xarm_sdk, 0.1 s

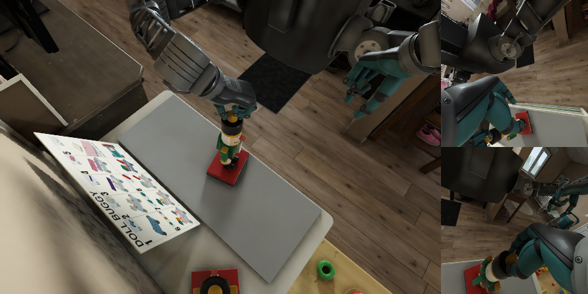R 418 95 313, 0 1 -100, -81 58 0, 20, tips 15 26 124, 24 61 125, 7 62 125, -10 41 61. L 281 302 398, 41 -4 -91, 73 62 30, 25, tips 15 -20 124, 15 -75 126, 6 -44 74, -10 -40 66. Base. Camera 716 308 817, -36 -31 -88, -67 74 2
right.set_servo_cartesian([418.0, 95.1, 313.3, 179.8, 0.3, -125.7])
right.set_gripper_position(178)
right.move_thumb(15.2, 26.2, 124.3)
right.move_index(23.9, 60.9, 124.9)
right.move_middle(6.6, 61.8, 125.2)
right.move_ring(-10.1, 41.3, 61.1)
left.set_servo_cartesian([281.0, 302.0, 398.4, 161.7, 16.3, 125.1])
left.set_gripper_position(219)
left.move_thumb(15.1, -19.5, 124.2)
left.move_index(15.2, -75.0, 125.8)
left.move_middle(6.5, -43.6, 73.8)
left.move_ring(-9.8, -39.9, 66.1)
base.move(0.0, 0.0, 0.0)

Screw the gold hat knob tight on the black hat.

right.set_servo_cartesian([418.0, 95.1, 312.3, 179.8, 0.3, -130.2])
right.set_gripper_position(44)
right.move_thumb(15.1, 30.3, 123.4)
right.move_index(23.0, 59.6, 124.5)
right.move_middle(6.5, 59.4, 124.4)
right.move_ring(-10.0, 41.3, 60.8)
left.set_gripper_position(218)
left.move_thumb(15.1, -19.1, 124.2)
left.move_index(15.2, -75.4, 125.8)
left.move_middle(6.5, -43.7, 74.0)
left.move_ring(-9.8, -39.9, 66.2)
